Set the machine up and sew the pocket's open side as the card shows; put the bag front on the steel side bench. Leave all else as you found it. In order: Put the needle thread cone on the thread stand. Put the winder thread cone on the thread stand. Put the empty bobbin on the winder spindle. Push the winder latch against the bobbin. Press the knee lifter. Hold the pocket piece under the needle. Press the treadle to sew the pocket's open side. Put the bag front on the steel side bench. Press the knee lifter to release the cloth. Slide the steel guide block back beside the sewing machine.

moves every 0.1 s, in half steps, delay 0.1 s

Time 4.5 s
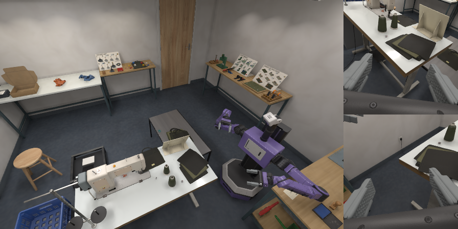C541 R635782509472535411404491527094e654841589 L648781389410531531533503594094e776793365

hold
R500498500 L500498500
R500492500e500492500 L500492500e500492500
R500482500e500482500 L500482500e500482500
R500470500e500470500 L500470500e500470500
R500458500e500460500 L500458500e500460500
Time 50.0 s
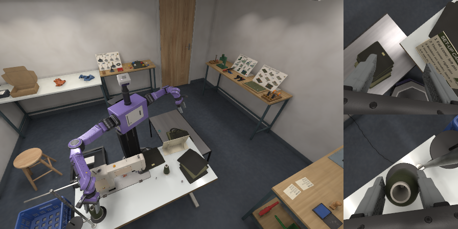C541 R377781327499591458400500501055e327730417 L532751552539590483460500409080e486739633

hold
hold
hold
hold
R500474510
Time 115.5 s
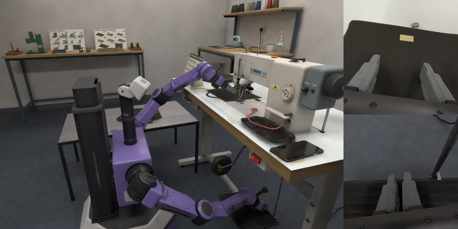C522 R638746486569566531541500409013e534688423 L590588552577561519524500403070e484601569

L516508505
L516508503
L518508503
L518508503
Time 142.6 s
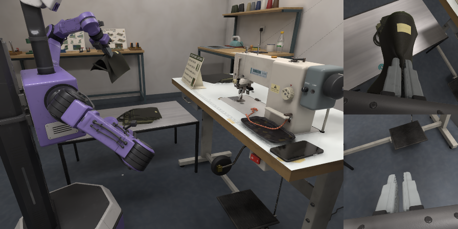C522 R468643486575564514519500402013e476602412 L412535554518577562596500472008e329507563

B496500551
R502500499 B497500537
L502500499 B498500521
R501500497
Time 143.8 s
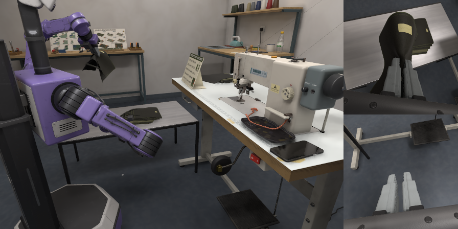C522 R462643498573564524531500405013e480602424 L397535559509577564599500485008e316507558

hold
hold
hold
hold
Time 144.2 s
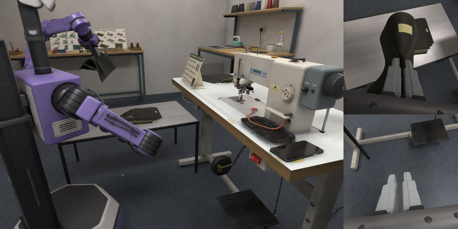C522 R462643498573564524531500405013e480602424 L397535559509577564599500485008e316507558

hold
hold
hold
hold
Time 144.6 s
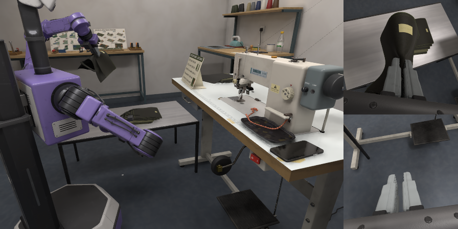C522 R462643498573564524531500405013e480602424 L397535559509577564599500485008e316507558

hold
hold
L490514514
L478532530500498500500
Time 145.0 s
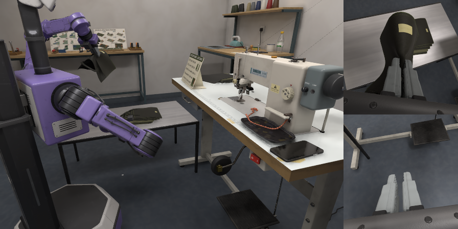C522 R462643498573564524531500405013e480602424 L397535559509577564599500485008e316507558

L462560557498496501500
L449580576498494501500
L442592586496492501500
L437598590496492499500
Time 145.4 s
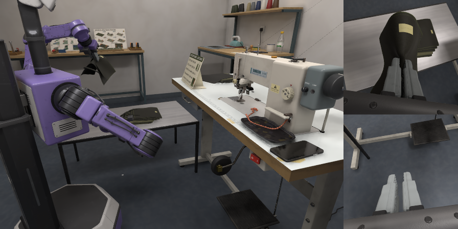C522 R462643498573564524531500405013e480602424 L390547570507577563599500488008e308517564

L437598590496492499500
L437598590498492501500
L437598590498492501500e432614518
L437598590498492501500e434622511
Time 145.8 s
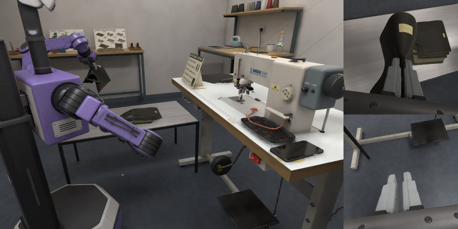C522 R462643498573564524531500405013e480602424 L381561583505579562600500492008e298529567

L435600591498492501500
L435600593498492501500
L435600593498492501500
L435598593498492501500
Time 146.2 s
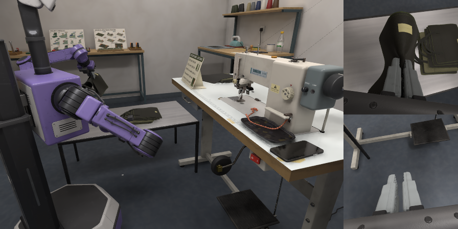C522 R462643498573564524531500405013e480602424 L369579599503580560600499497008e286553567

L435598593498492501500
L435598593498492501500
L435600593499492503500
L434600593499492503500
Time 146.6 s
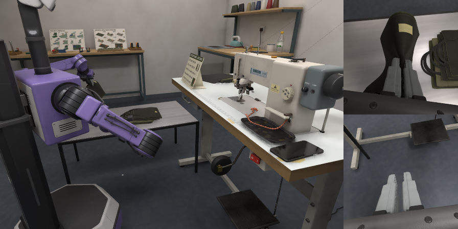C522 R462643498573564524531500405013e480602424 L359595614500581559600499501008e279568561

L434598593498492501500
L437600590500492500500
L443606577502494499500
L453614562507494502500
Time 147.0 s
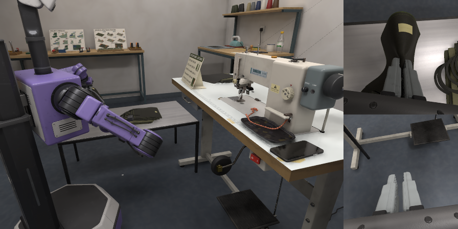C522 R462643498573564524531500405013e480602424 L350609627498582558600500505008e277574558

L468618536513496502500
L482618516517498501500
L493614498517500501500
L497608490517500501500
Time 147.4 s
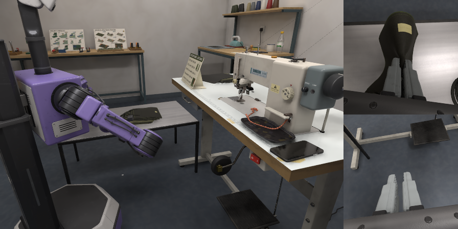C522 R462643498573564524531500405013e480602424 L345629633495578563600500507008e276578555

L499600485513500500500
L499592485e507516502
L501584485e509522501
L501580485
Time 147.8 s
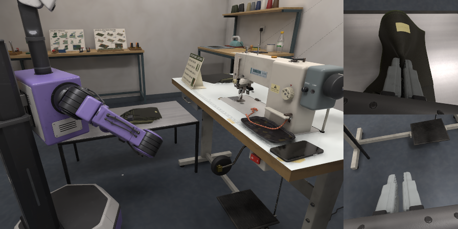C522 R462643498573564524531500405013e480602424 L344645631495574567600500507008e276580555

L501572485
L500564487500500500540e507546483
L501544491500502500540e505540482
L501524496502500499540
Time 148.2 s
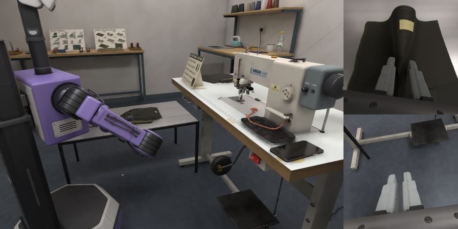C522 R462643498573564524531500405013e480602424 L344658629495574567600500507048e278588553

L501506497502502499527
L499502498500500500500
hold
L500500500
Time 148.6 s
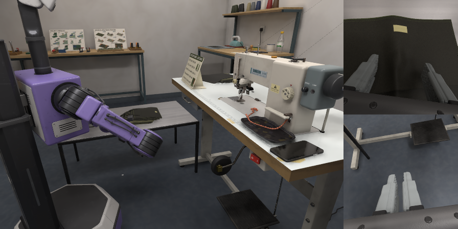C522 R462643498573564524531500405013e480602424 L345659628496573568600500507075e278589553

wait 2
L501478489496500499500
L501456477491500499500
L503424459485500499500e477446501
L505406446479500500500e472462486
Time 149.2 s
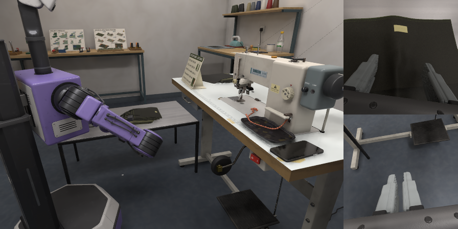C522 R462643498573564524531500405013e480602424 L345656627496575567600500507075e277586553

L509390438477502499500e474476477
L512386435475502500495e478486478
L522384438477506501500
L536386442479510500491
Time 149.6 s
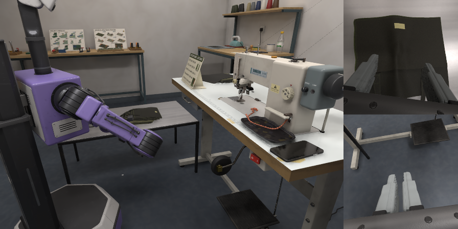C522 R462643498573564524531500405013e480602424 L346640618497582557600500506073e273581550

L552390447484518501500
L567392453488522502493
L579396458490528501500
L584400462492530502493
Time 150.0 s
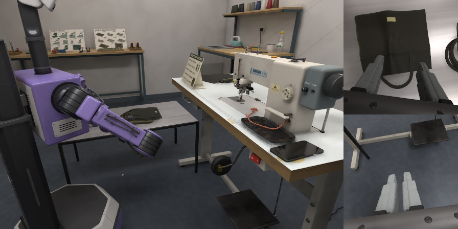C522 R462643498573564524531500405013e480602424 L353622609501587549600500498057e274577553

L589400463492530501500
L589400463492530501493
L589402463494530500500
L585406464494530500497
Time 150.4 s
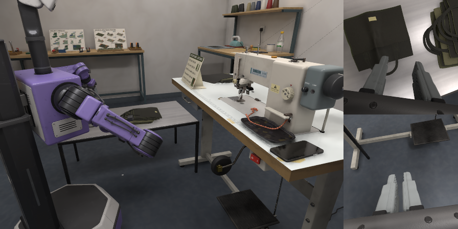C522 R462643498573564524531500405013e480602424 L369604602509589544598501479043e283561565

L572420470496526499500
L554438478496520499500
L534464487
hold
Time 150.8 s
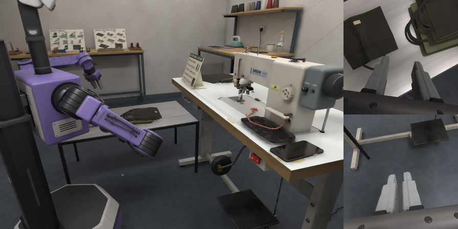C522 R462643498573564524531500405013e480602424 L379592598514590541594500467040e288551569

L506494498
hold
hold
hold
hold
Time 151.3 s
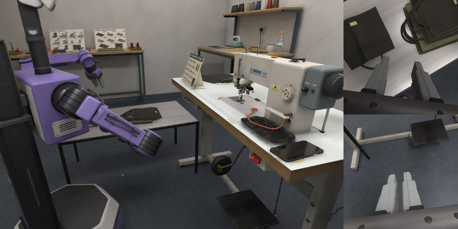C522 R462643498573564524531500405013e480602424 L381590597515591540594500465040e290549569

R500496500 L500494500
R500488500e500488500 L500486500e500488500
R500476500e500476500 L500476500e500476500
R500464500e500462500 L499464498e500462500
R500454500e500454500 L499454498e500454500
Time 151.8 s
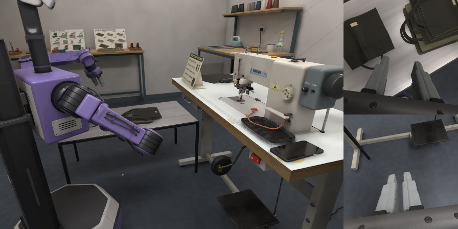C522 R462641498573564524531500405013e480600424 L381588597515591540594500465040e290548569

R500442500e503446501 L499444498e500448500
R500436500e503442503 L500436500e502444499
R500436500e503440503 L500436500e502444499
R500440500e501442502 L500440500e500444500
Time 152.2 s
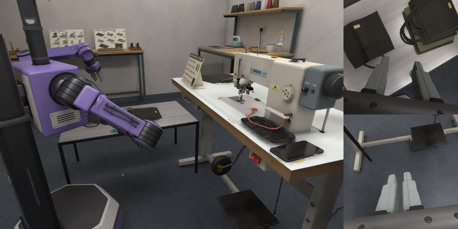C522 R462631498573564524531500405013e480592425 L381579597515591540594500465040e290540569

R500442500e500442500 L500442500e500442500
R500442500e500442500 L500442500e500442500
R500442500e500442500 L500442500e500442500
R500442500e500442500 L500442500e500442500
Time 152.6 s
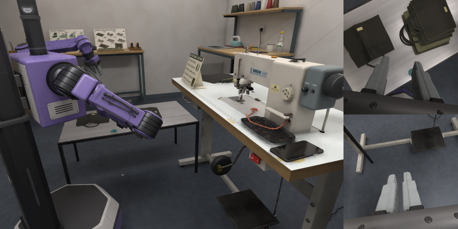C522 R462622498573564524531500405013e480582425 L381569597515591540594500465040e290530569

R500442500e500442500 L500442500e500442500
R500444500e500444500 L500444500e500442500
R500442500e500444500 L500442500e500444500
R500444500e500444500 L500446500e500444500
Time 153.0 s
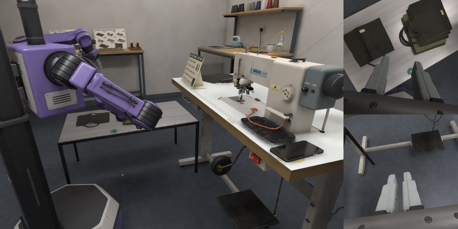C522 R462612498573564524531500405013e480573425 L381559597515591540594500465040e290521569

R500442500e500442500 L500444500e500444500
R500444500e500442500 L500444500e500442500
R500442500e500442500 L500440500e500442500
R500442500e500442500 L500440500e500442500
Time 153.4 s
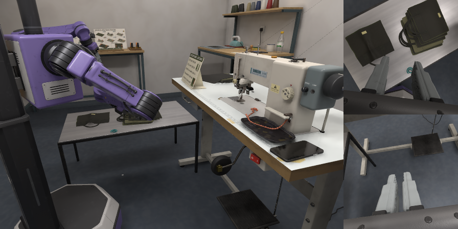C522 R462603498573564524531500405013e480564425 L381550597515591540594500465040e290512569

R500442500e500442500 L500442500e500442500
R500442500e500442500 L500442500e500442500
R500444500e500444500 L500444500e500442500
R500444500e500444500 L500444500e500444500
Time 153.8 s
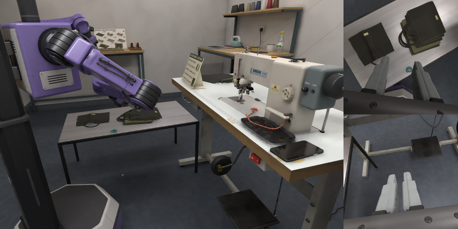C522 R462592499573564524531500405013e480552425 L381539597515591540594500465040e290500569

R500444500e500444500 L500444500e500444500
R500444500e500444500 L499444498e500444500
R500446500e500444500 L500446500e500444500
R500448500e499446498 L500448500e500444500
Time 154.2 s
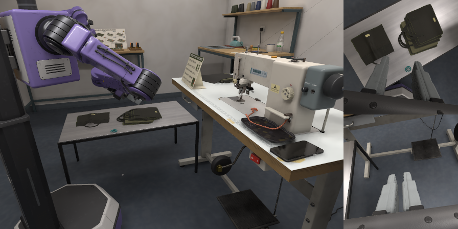C522 R462584499573564524531500405013e480545425 L381531597515591540594500465040e290493569

R499454498e497450497 L500454500e500446500
R500462500e496458495 L500462500e500454500
R500474500e497470497 L499474498e500468500
R500486500
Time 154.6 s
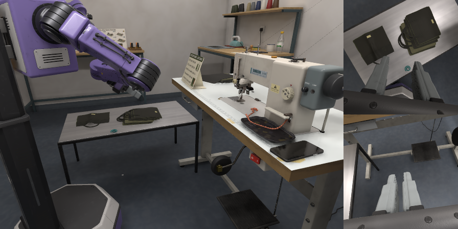C522 R462576498573564524531500405013e480535424 L381524597515591540594500465040e290483569

hold
hold
hold
B501500497
B502500487
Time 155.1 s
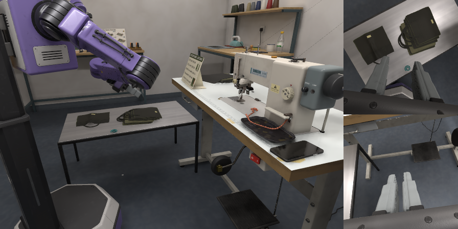C522 R462576498573564524531500405013e480535424 L381523597515591540594500465040e290482570

B504500471
R502500499 L504500501 B506500455
R503500497 L506498500501502502500 B509500442
B510499431
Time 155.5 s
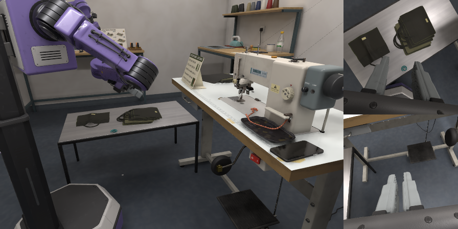C522 R467576491575564517523500403013e477534414 L394523596519591538590500457040e304482578

L504498499 B511499423
B512499420
B512499421
R499500498 B512499424
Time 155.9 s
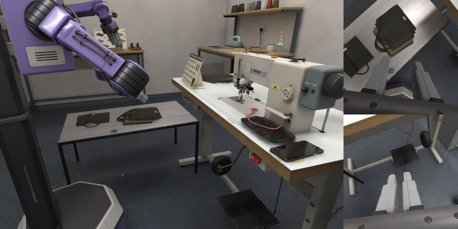C522 R476576471577564502502500400013e469534393 L427523589526591534579500439040e335481591

B510499431
B509500441
B507500454
R499498503 B505500468
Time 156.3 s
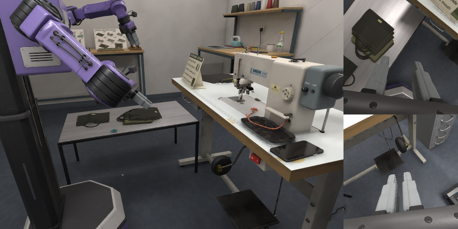C522 R480576453575564488484500401013e460534378 L453523578531591528566501425040e362481596

L497500503 B503500484
B505500495
R499498503 L495500504 B512500499
B523500496
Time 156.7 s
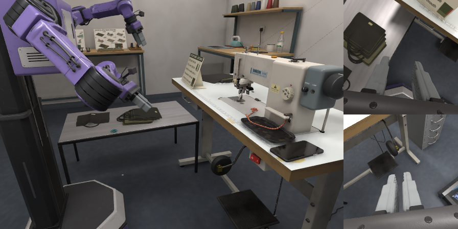C522 R481576449575564484480500402013e460534376 L460523575533591527563500422040e368482597

B534500493
B544500490
B553499488
B561499486
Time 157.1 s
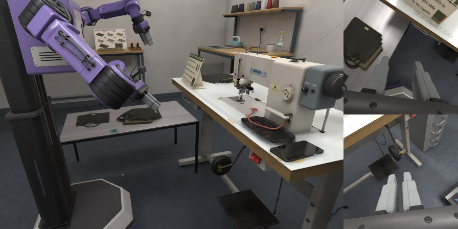C522 R494576451575564483478500402013e473534379 L475523577533591526562500421040e386482602

L502500499 B567499486
B571499487
B573499485
B574499485
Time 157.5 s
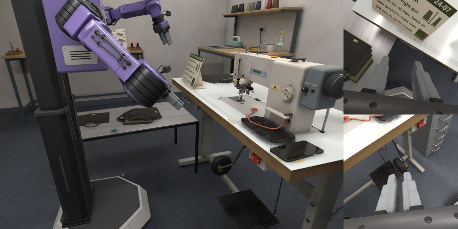C522 R516576453574564480475500403013e490534381 L502523580534591525559500419040e410482607

B574499485
B572499485
B567499486
B561499488
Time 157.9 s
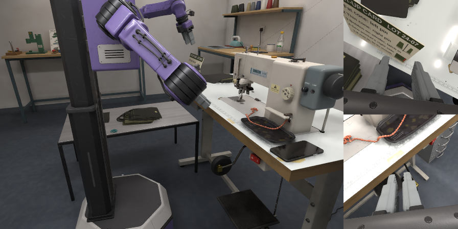C522 R544576455573564477470500404013e515534384 L535523582535591524555500417040e444482612

B554499489
B546499491
B536500493
B525500496
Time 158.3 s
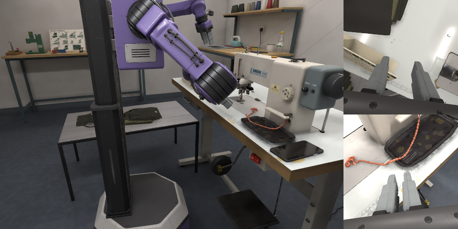C522 R565576455572565475467500406013e534534385 L561523582536591522552500415040e471482616

B514500498
hold
hold
hold
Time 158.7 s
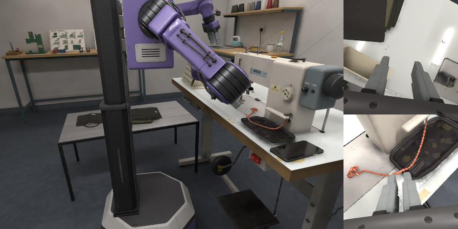C522 R572576455572564474467500406013e540534386 L568523583536591522552500414040e479482617

hold
hold
L518514492498502501500
L535528484499506503500
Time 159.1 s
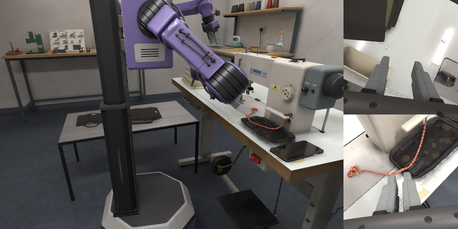C522 R572576455572564474467500406013e540534386 L568523583536591522552500414040e479482617

L560550472499510504500
L581566465497514505500
L596576458497514505500
L599580455496516506500
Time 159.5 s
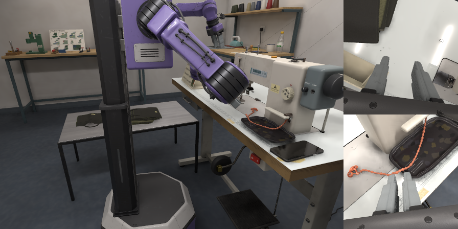C522 R571576455572564474467500406013e540534386 L578531579535592520547501412040e491474614

L601580455496516506500
L598580453496516506500
L599582455495516504500
L598584453497516503497
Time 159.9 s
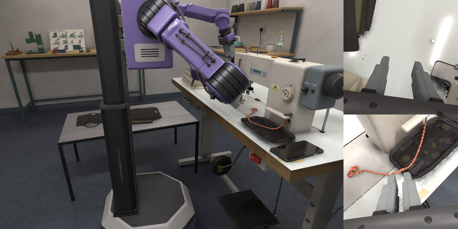C522 R571576455572564474467500406013e540534386 L594544572532594515540501408040e510473606

L595588454497516503500
L590592454497514503500
L583598456497512505500
L576604456497510505496
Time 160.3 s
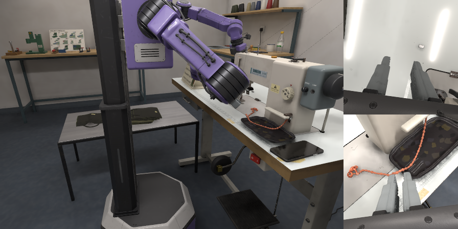C522 R572576455572564474467500406013e540534386 L609559564530595511532501405037e525479596

L569608459497510505500
L563606461497508503500
L552592466497506503500
L539572472498504501500
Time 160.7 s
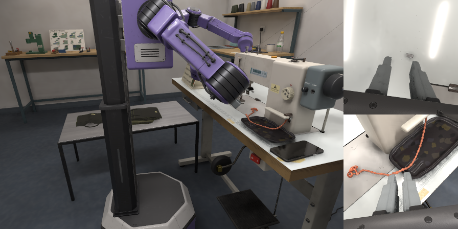C522 R572576455572564474467500406013e540534386 L619574558527596508528501404033e534488587

L524544484
L512520492499502498500
hold
hold
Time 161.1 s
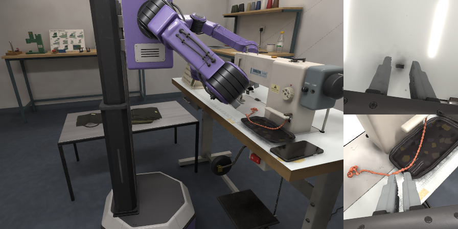C522 R572576455572564474467500406013e540534386 L624583555526596507526500403033e539495580

hold
L503514501499500509500
L504528501497500516500
L504540499497500516500
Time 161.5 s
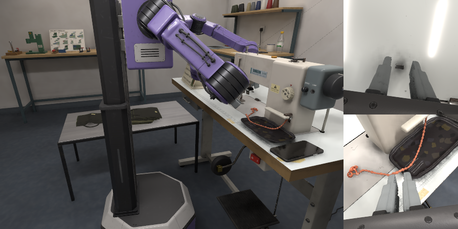C522 R571576455572564474467500406013e540534386 L625585555523597506526500403033e540497578

L502542499497500511500
L500530500
hold
hold
